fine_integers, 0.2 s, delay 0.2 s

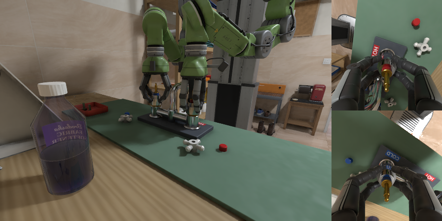R 488 -75 92, 0 0 -100, -51 86 0, 18, tips 20 -17 145, 18 18 145, -18 18 145, -18 -19 145. L 490 83 91, -1 0 -100, 96 28 -1, 20, tips 20 18 145, 18 -19 145, -18 -17 145, -18 18 145. Base. Camera 911 328 228, -73 -62 -30, -65 76 0
48829,-7543,9236,8298,-30299,-44,1842,2012,-1664,14469,1842,1777,14463,-1842,1815,14494,-1842,-1875,14486,49024,8345,9079,-18838,-25078,88,2039,1976,1781,14513,1842,-1858,14532,-1842,-1711,14498,-1842,1780,14503,0,0,0

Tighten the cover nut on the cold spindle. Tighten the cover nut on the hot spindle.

48791,-7640,9260,-904,-31411,56,344,1839,504,13396,1942,-1523,12663,-1742,-1579,12694,-1742,1595,12696,49089,8439,9329,-25363,-18457,9,559,1828,-510,13389,1942,1646,12633,-1742,1695,12598,-1742,-1514,12707,6,-10,-2
